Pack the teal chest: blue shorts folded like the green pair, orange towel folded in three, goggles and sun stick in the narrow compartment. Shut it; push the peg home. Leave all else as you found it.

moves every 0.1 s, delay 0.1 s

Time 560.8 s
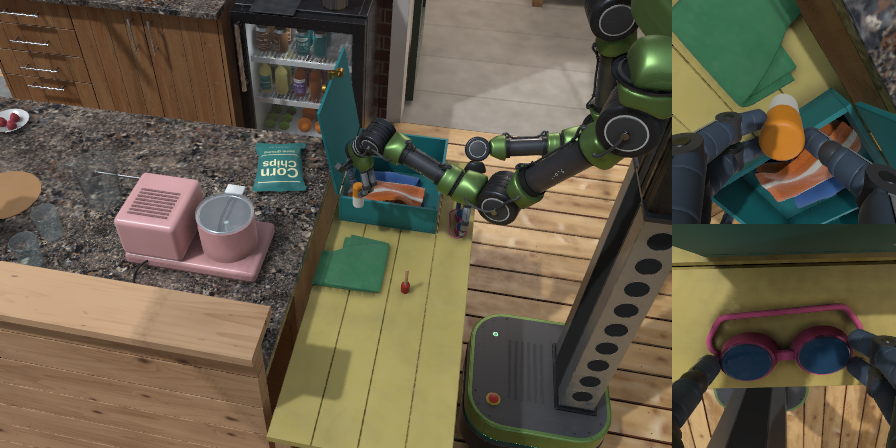C546 R595861608494600502514499599097t500442645i512557647m488556646e685783615 L514813593500600500440500580024t500521645i512479647m488481646e599770535

Rt500516501i500489501m500488501
Ri500488501m500487501
Rm500486501
Rt500513500
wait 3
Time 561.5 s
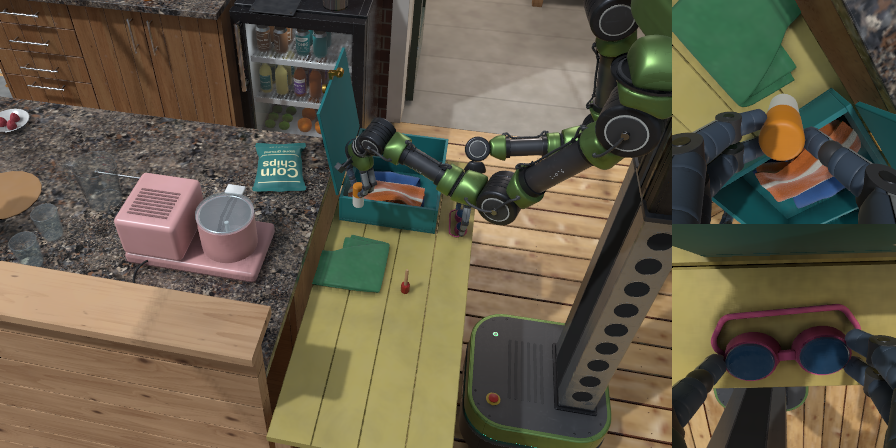C546 R595861608494600502514499599091t500447646i512555647m488554647e685783615 L514813593500600500440500580024t500521645i512479647m488481646e599770535

hold
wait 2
Rt500513500i500490500m500486500
hold
hold
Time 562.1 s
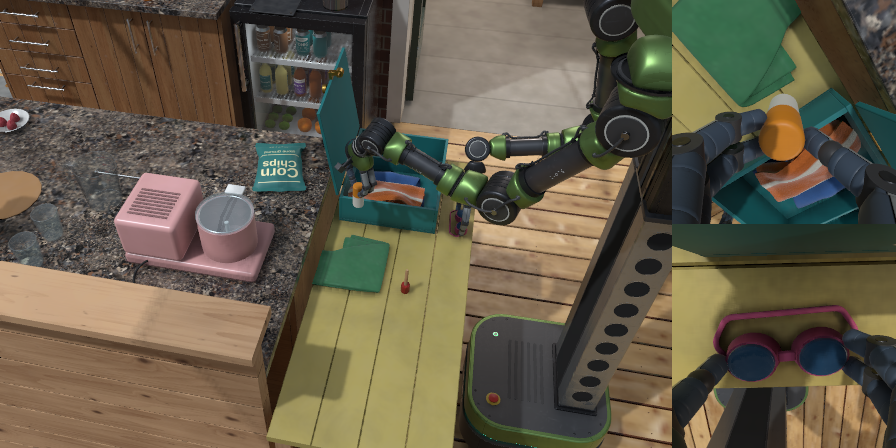C546 R595861608494600502514499599088t500448646i512553647m488553647e685783615 L514813593500600500440500580024t500521645i512479647m488481646e599770535

hold
Rt500512500i500493500m500489500
Rt500510500i500495500m500490500
Rt500508500i500496500m500491500
Rt500507500m500492500
Rt500506500i500497500m500493500
hold
Rt500505500i500498500m500494500
hold
Rt500505501
Rm500494500
R501495499
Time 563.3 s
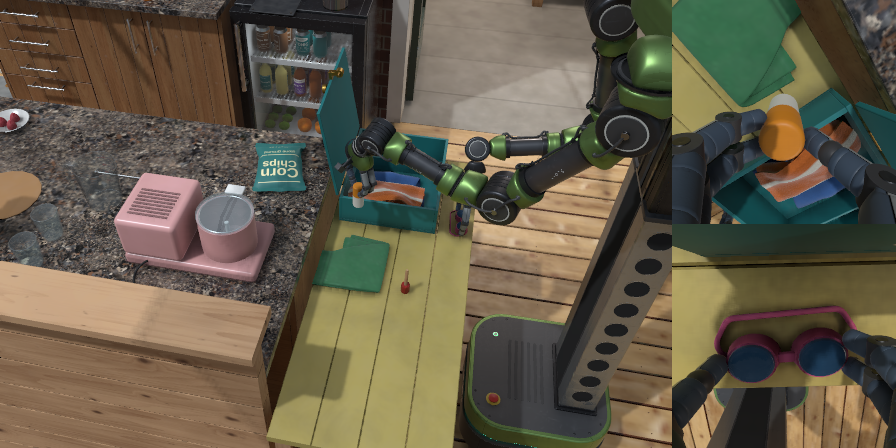C546 R595861608494600502514499599088t500448645i512553647m488552647e685783615 L514813593500600500440500580024t500521645i512479647m488481646e599770535

R501491499499500501500m500495500
R501487500
R501486500i500498500
R501486500
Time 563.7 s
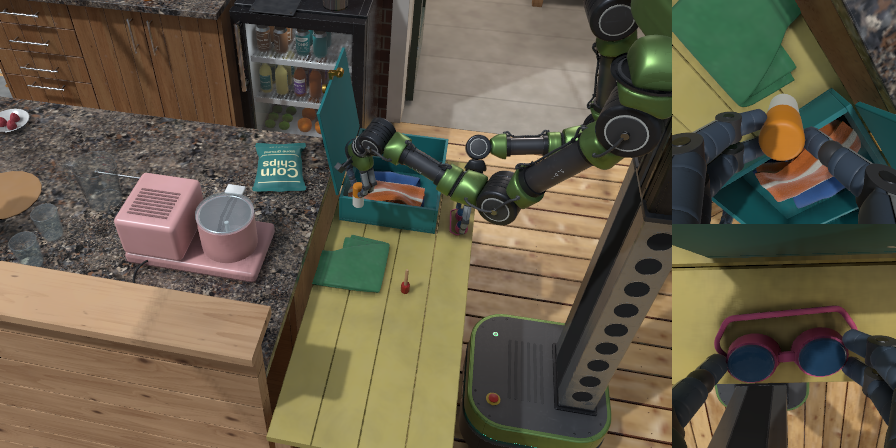C546 R595858607493600501514500599088t500447646i512553647m488553646e686783615 L514813593500600500440500580024t500521645i512479647m488481646e599770535

R500487500 Li500510497m500508497
R500491500
hold
R501498499
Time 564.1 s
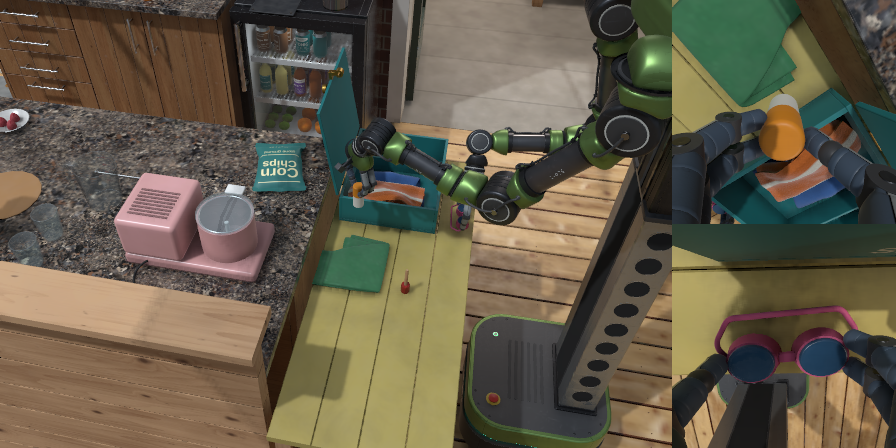C546 R595854608493600501514500599089t500447646i512553647m488553646e686783615 L514813593500600500440500580024t500521645i512479647m488481646e599770535

R501499499
hold
R501497500
R501486500500501500500
R500474500500502500500
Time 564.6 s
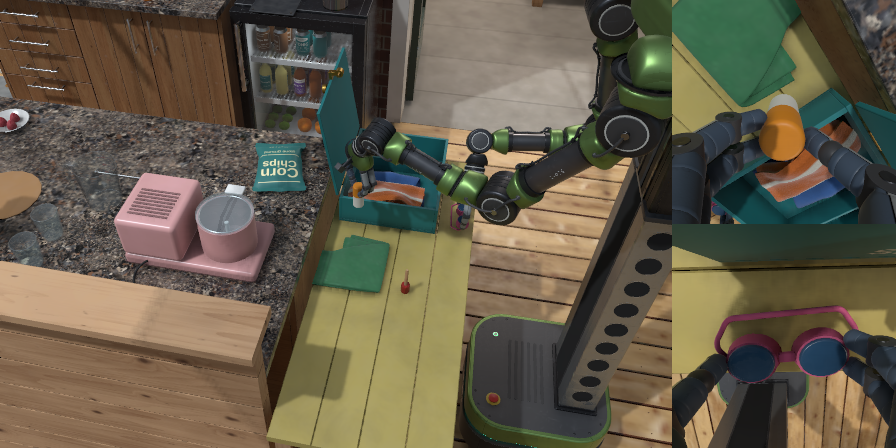C546 R595853608493600501514500599089t500447646i512553647m488553646e686783615 L514813593500600500440500580024t500521645i512479647m488481646e599770535

R500465500500503500500
R500462500500503500500
R500464501500503499500
R499468502501504499500
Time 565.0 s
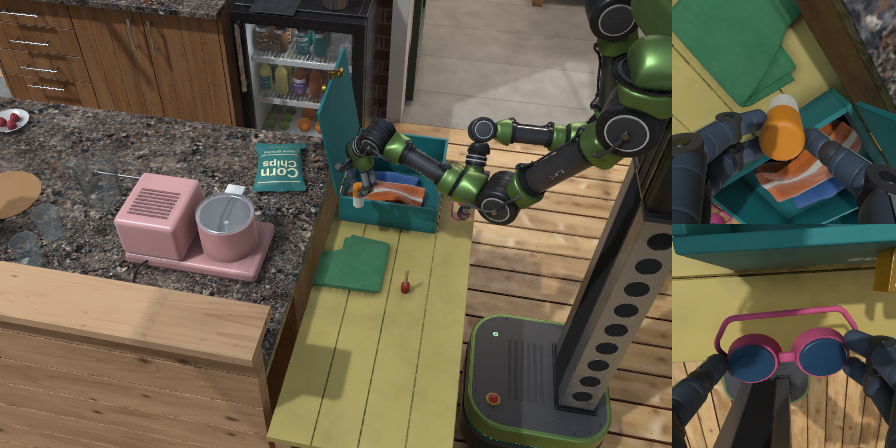C546 R595842608493600501517500599089t500447646i512553647m488553646e688783614 L514813593500600500440500580024t500521645i512479647m488481646e599770535

R498474505501508499500
R497478509500513500500
R495482517500517500500
R492483524500520500500
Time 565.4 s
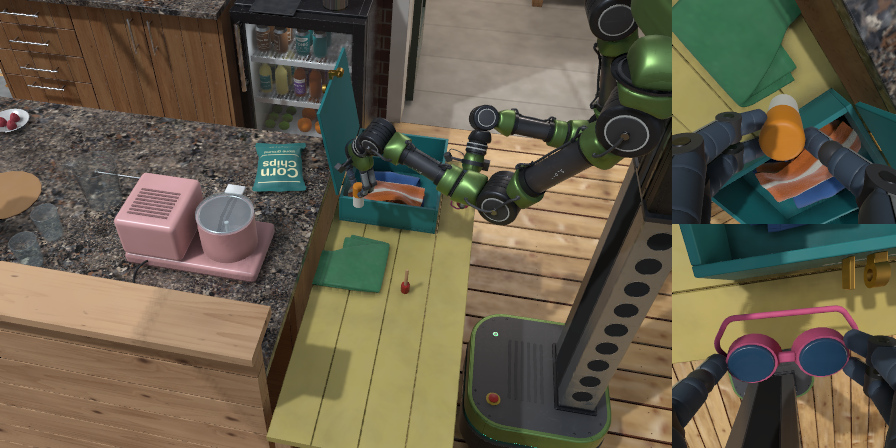C546 R594833610494600502527500596089t500447646i512553647m488553646e688783614 L514814593500600500440500580024t500521645i512479647m488481646e599770535

R490486530500521500500
R489488533500521500500
R488492534501521500500
R487495534501522500500
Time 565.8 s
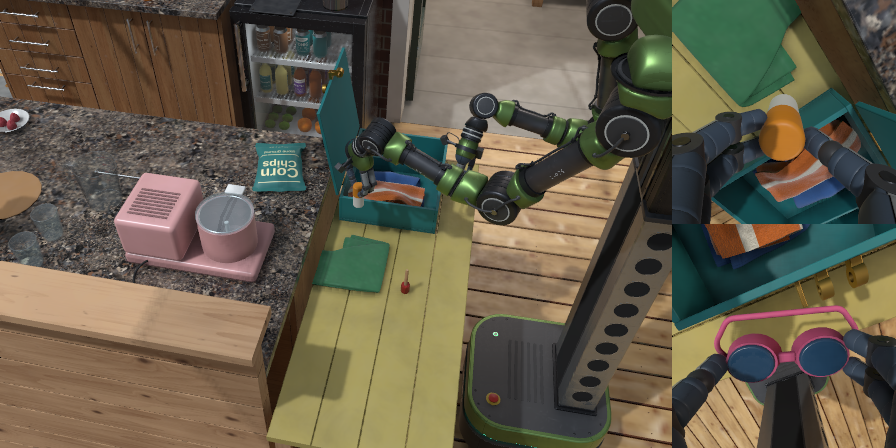C546 R590828621495600503550500586089t500447646i512553647m488553646e686783612 L514813593500600500440500580024t500521645i512479647m488481646e599770535

R488498532501522500500
R488499531501522501500
R487499531501522501500
R486499531501522500500
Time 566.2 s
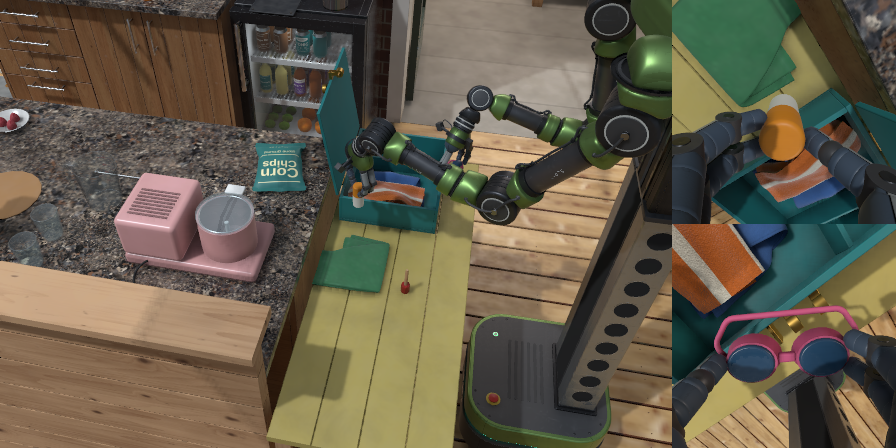C546 R585828632496600505571500570089t500447646i512553647m488553646e681784611 L514813593500600500440500580024t500521645i512479647m488481646e599770535

R486499531500522500500
R486499531500522500500
R485499531501521501500
R485499531501521500500
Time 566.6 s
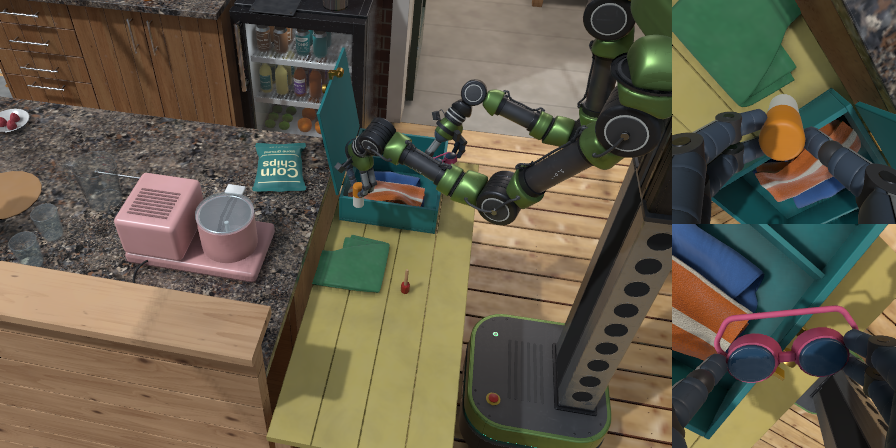C546 R580828643497600505587500549089t500447646i512553647m488553646e676785612 L514813593500600500440500580024t500521645i512479647m488481646e599770535

R485499530501521500500
R486499530501521500500
R485499530501520501500
R485499529500519501500
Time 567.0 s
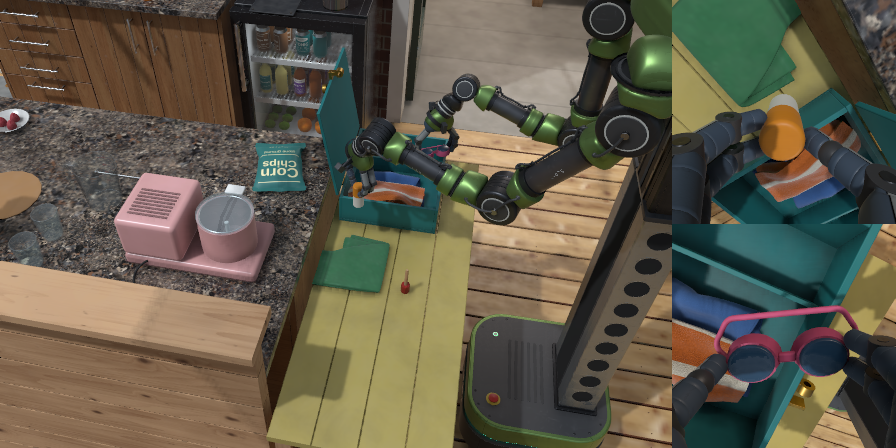C546 R575828654499600506597499525089t500447646i512553647m488553646e669785615 L514813593500600500440500580024t500521645i512479647m488481646e599770535

R485500528500519500500
R486502528501519500500
R487508527501518500500
R487513526501517500500
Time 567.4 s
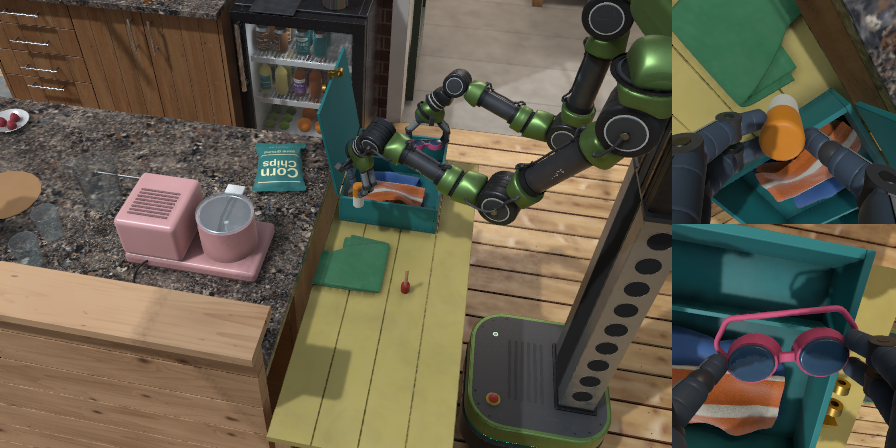C546 R569828664501600507600499502089t500447646i512553647m488553646e662786619 L514813593500600500440500580024t500521645i512479647m488481646e599770535

R487517525501515500500
R488517523501514500500
R492511515
R496505507500505501500
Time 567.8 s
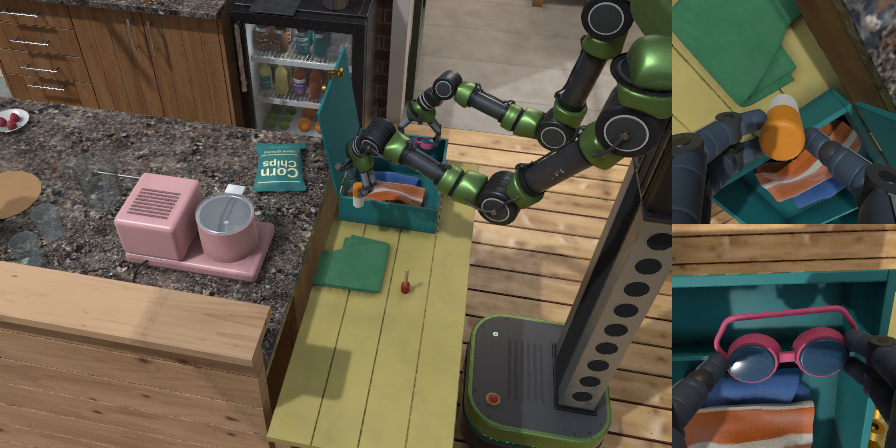C546 R565834673502600507599499484089t500447646i512553647m488553646e656785622 L514813593500600500440500580024t500521645i512479647m488481646e599770535

hold
hold
hold
hold
